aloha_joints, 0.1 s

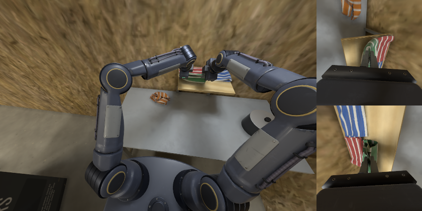R joints -14 27 -9 78 -14 41 -85, 643 -195 378, 58 12 -81, -81 -1 -58, 7. L joints -20 51 30 61 -62 61 -36, 643 -73 379, 58 -11 -80, 81 0 59, 4. Torso joints 584. Base. Head 8 52. Camera 48 10 791, 61 9 -79, 14 -99 0
[-0.355, 0.885, 0.516, 1.064, -1.083, 1.063, -0.625, 0.04, -0.239, 0.478, -0.164, 1.367, -0.240, 0.711, -1.478, 0.06, 0.584, 0.000, 0.000, 0.000, 0.141, 0.907]

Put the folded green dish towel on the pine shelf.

[-0.348, 0.880, 0.516, 1.087, -1.080, 1.050, -0.612, 0.00, -0.238, 0.472, -0.166, 1.391, -0.244, 0.691, -1.475, 0.04, 0.584, 0.000, 0.000, 0.000, 0.138, 0.907]
